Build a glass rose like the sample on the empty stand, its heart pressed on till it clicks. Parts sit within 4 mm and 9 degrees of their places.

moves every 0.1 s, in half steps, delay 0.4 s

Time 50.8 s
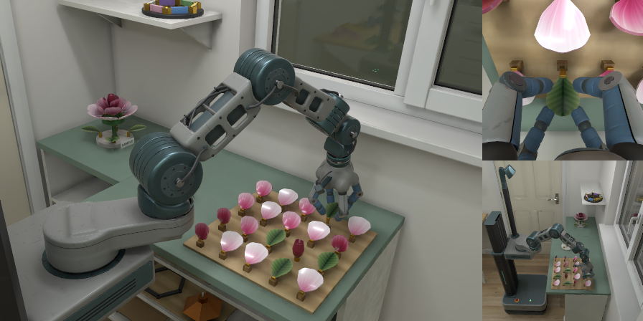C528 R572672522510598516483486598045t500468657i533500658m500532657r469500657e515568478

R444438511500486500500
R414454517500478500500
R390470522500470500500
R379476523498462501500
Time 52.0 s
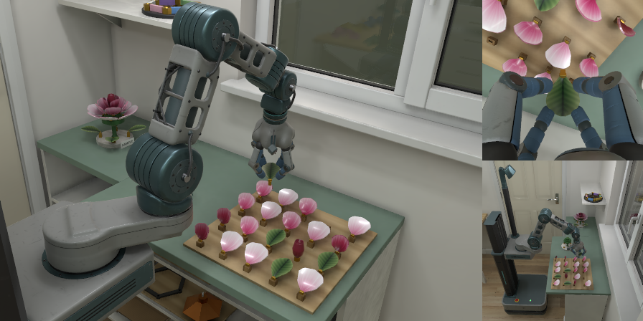C528 R521647532500598519427487567045t500468657i533500658m500531657r469500657e484545470

R372488520500434503500
R371490519501434502500
R372492518500434500500
R371496516498434501500
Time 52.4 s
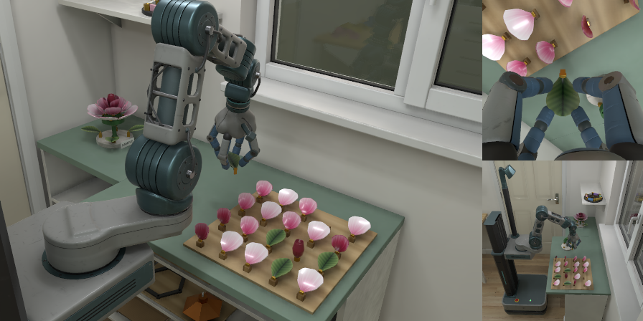C528 R497644536492598517406487530045t500468657i533500658m500531657r469500657e478544469

R371496516498434501500i490499497m501491497r508499497
R372498513500436500500i490499497m501491497r508499497
R373498515501440502500i490499497m501491497r508499497
R387500514500448503500i490499496m501491497r508499497
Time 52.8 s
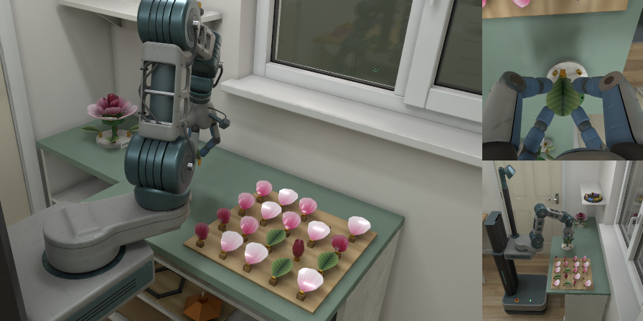C528 R466642541485598510404487476045t500468657i533500658m500531657r469500657e469543472

R408508512498454501500
R434528508500462500500i490499496m501491497r508499497
R459552505501470502500i490499497m501491497r508499497
R485578503501478502500i490499497m501491497r508499497
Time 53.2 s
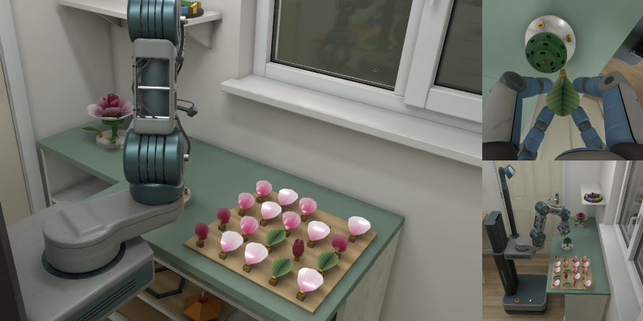C528 R439642544482598502423487437045t500468657i533500658m500531657r469500657e461543480

R501592502501486502500i490499497m501491497r508499497
R506582501i490499497m501491497r508499497
R507564500i490499497m501491497r508499498
R507544500502500499500i490499497m501491497r508499498
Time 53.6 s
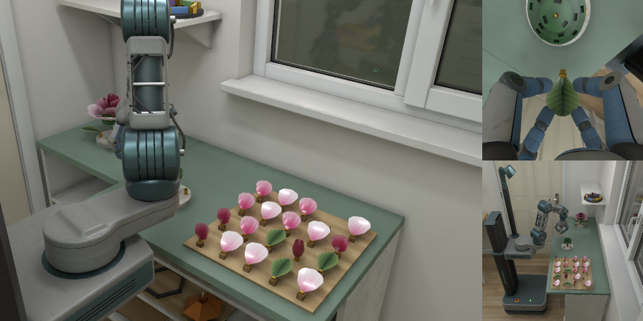C528 R429652545482598497441486421045t500468657i533500658m500531657r469500657e456546491

R503528500i490499496m501491497r508499497
R500512500i490499497m501491497r508499497
Ri490499497m501491497r508499497
R502500499i490499497m501491497r508499497
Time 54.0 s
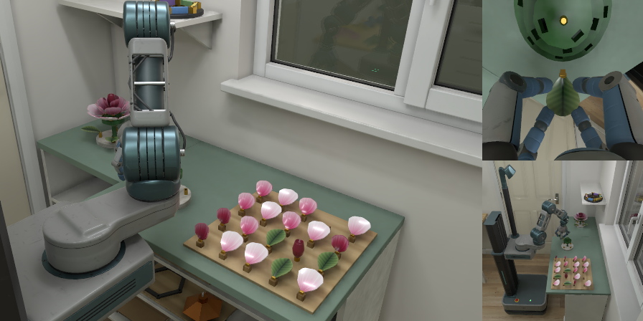C528 R430667545482598496443486419045t500468657i533500658m500531657r469500658e455551499

Ri490499497m501491497r508499497
Ri490499496m501491497r508499497
Ri489499496m501491497r508499497
Ri490499496m502491497r508499497
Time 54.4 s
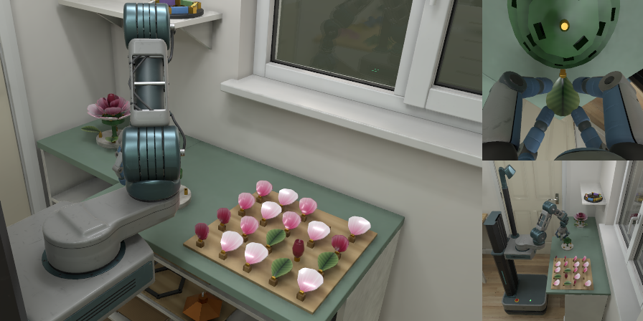C528 R430668545482598497443487419045t500468657i533500658m500531657r469500657e455552500

R510504503i490499497m501491497r508499497
R520510503i490499497m502491497r508499497
R522514504i490499497m502491497r508499497
R518516504i490499497m502491497r508499497
R510514503i490499497m502491497r508499498
R506510501i490499497m502491497r508499498
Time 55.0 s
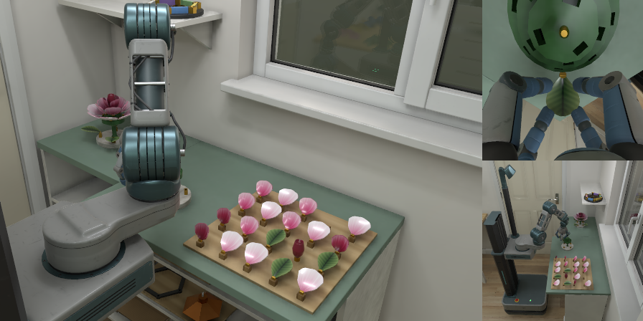C528 R432669545482598497443487419045t500468657i533500657m500531657r469500657e456552501

R503506500i489498496m502491497r508498497
R500504500i490498497m502492497r508498497
Ri490498497m502491497r508498497
R500502500i490498497m502491497r508498497
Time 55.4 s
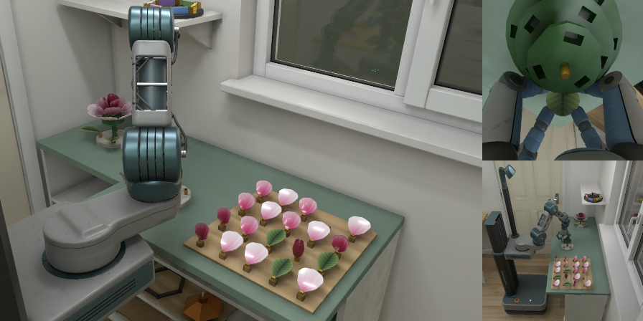C528 R435672546482598497443487419045t500468657i533500658m500531657r469500658e457554502

Ri490498497m502492497r508498497
Ri490498497m502492497r508498497
Ri490498497m502492497r508498497
R500504500501502502500i490498497m502492497r507498497
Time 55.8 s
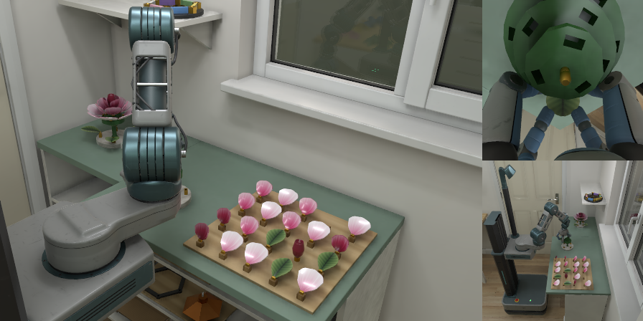C528 R435673546482598497443487419045t500468657i533500658m500531657r469500657e457554503

R500510500i490498496m502492497r507498497
R500512500499500498500i490498497m502492497r507498497
R500510500499500496500i490498497m502492497r507498498
R497506500501500494500i490498497m502492497r508498498
R497504500502500496500i490498497m502492497r508498498
Ri490498496m502492497r508498497
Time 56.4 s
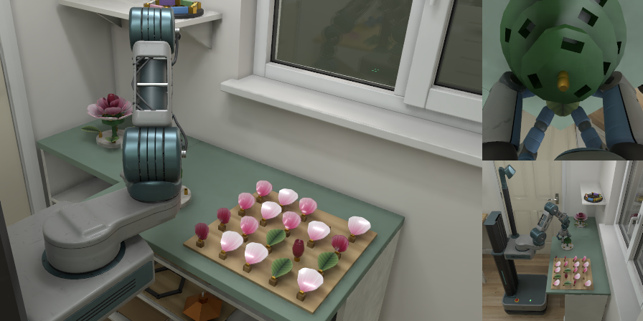C528 R435674546481598497443487419045t500468657i533500657m500531657r469500657e456555504

Ri490498497m502492497r508498497
Ri490498497m502492497r508498497
Ri490498497m502492497r507498497
Rt500505498i493499497m501494498r506499498
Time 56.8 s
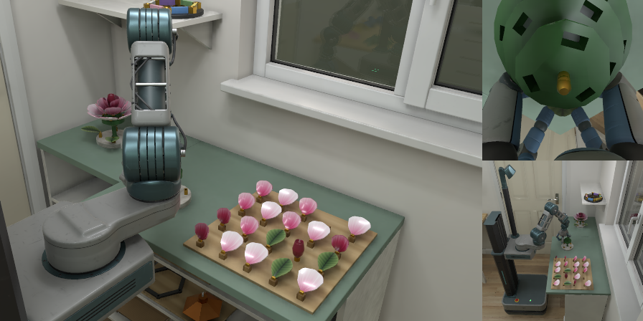C528 R435676546484599498442489419045t500468657i533500658m500532657r469500657e455555504

Rt500502499i497500499m500498499r502500499
Rt500499500i501500500m500501500r499500500
Rt500497500i503500500m500503500r497500500
Rt500495500i504500500m500504500r496500500
hold
Rt500498500r497500500
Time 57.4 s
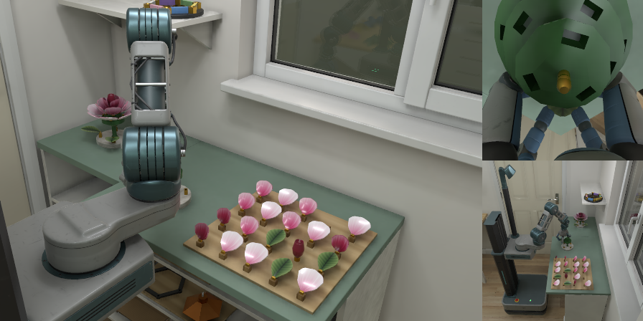C528 R435676546485599498442489419046t500468657i533500657m500532657r468500657e455555504

Rr498500500
Rm500501500
R499490498r499500500
R496474498
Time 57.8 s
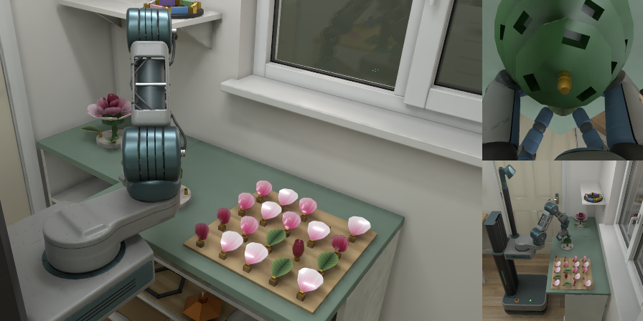C528 R435676546484599498442489419054t500463657i537500658m500536657r465500657e455555504

R492452499
R489430498
R489402498
R490384497i498500500m500499500r501500500
R493386497t500504499i493500498m500494498r506500498
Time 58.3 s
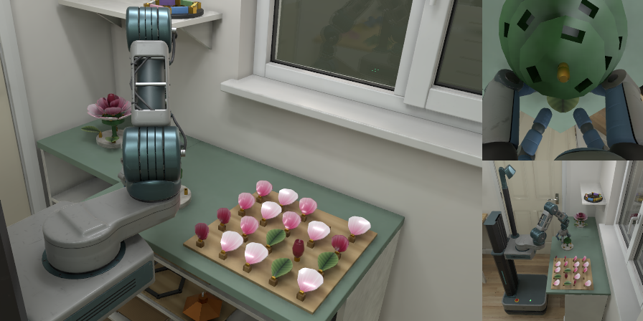C528 R434672546484599498442489419055t500463657i538500658m500537657r463500657e455552501

R497402500t500501500i499500500m500499500r501500500
R498430501
R500458500
R498480501
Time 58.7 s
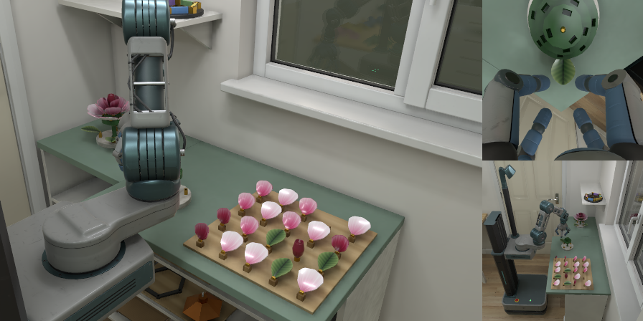C528 R432651545484599499442490419055t500463657i537500657m500537657r463500657e457545488

hold
Rm500501500
hold
hold
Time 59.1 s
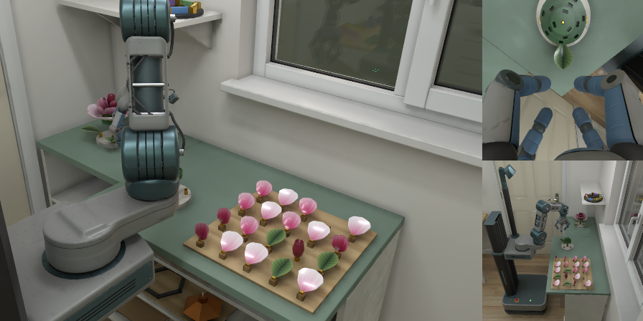C528 R432637545485599498442489419053t500464657i536500657m500536657r464500657e457544483

R503500500
R506500501499504498500
R508502504499508498500
R513504508498512501500
R520504510498516501500
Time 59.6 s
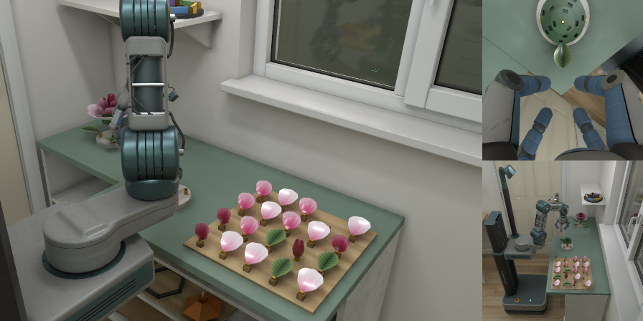C528 R432637546484599498442489419054t500464657i536500657m500536657r464500657e457544484

R524504510497520502500
R525504511497522502500e499498508
R532504514496526501500e495498511
R535506514496532501500e498498511
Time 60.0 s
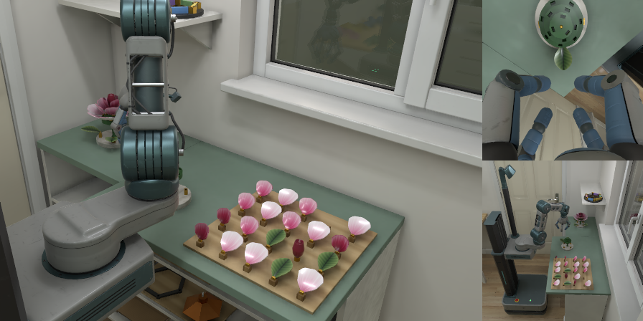C528 R434638547484599498436488424054t500464657i536500657m500536657r464500657e458544485

R538508512496536501500e501500512
R541508510495538503500e500500510
R543508511495540503500e500500510
R546506509494544502500e500500510
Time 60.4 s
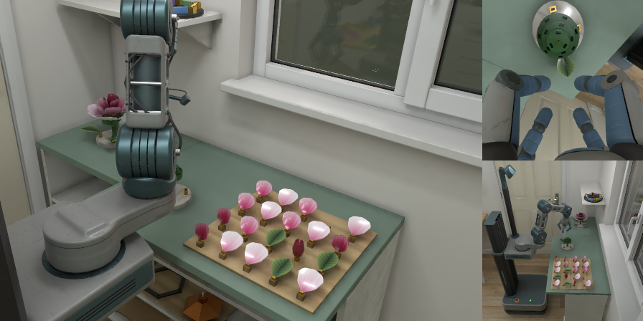C528 R441639550482598498422485439054t500464657i536500657m500536657r464500657e458544487

R548506505492546503500e500500510
R547508501493548505500e499500508
R548510498493550505500e499500506
R550508494492552506500e499500506
